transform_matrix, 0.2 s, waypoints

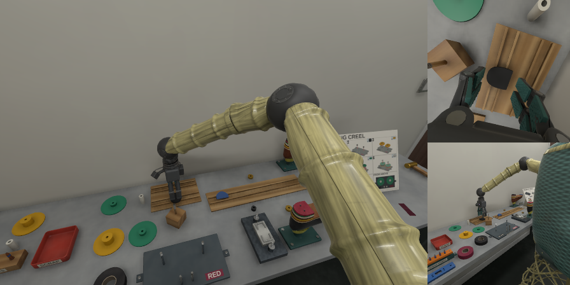R 772 166 71, 0 0 -100, 97 26 0, 64. Base. Camera 139 -2 737, 84 -1 -54, -2 -100 0
matrix: -0.259 0.966 -0.003 0.772 0.966 0.259 0.004 0.166 0.005 -0.001 -1.000 0.071; gripper: 0.064
base: 0.000 0.000 0.000

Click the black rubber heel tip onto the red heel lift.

matrix: -0.248 0.969 -0.002 0.773 0.969 0.248 -0.002 0.166 -0.001 -0.002 -1.000 0.052
